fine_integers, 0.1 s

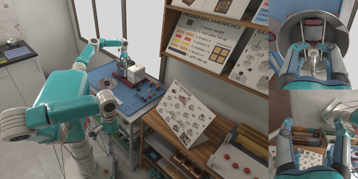R 315 -367 395, 0 0 -100, 0 100 0, 126, tips 0 -73 123, 72 0 123, 0 72 123, -72 0 123. L 391 694 157, 0 0 -100, 14 99 0, 54, tips 0 20 123, 20 0 123, 0 -48 123, -48 0 123. Base. Camera 384 -833 1035, 5 78 -63, 100 -7 0
31454,-36676,39520,34,-31395,3,12610,0,-7256,12322,7240,0,12327,0,7239,12327,-7240,0,12327,39067,69413,15684,2156,31332,10,5428,0,2017,12309,2008,0,12336,0,-4751,12328,-4793,0,12285,0,0,0

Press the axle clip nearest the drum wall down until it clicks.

31453,-36675,39520,34,-31391,2,12610,0,-7253,12323,7235,0,12329,0,7235,12329,-7235,0,12329,37275,71789,15506,2072,32234,1728,5437,0,1952,12344,1949,0,12324,0,-4786,12328,-4828,0,12286,-1,0,1
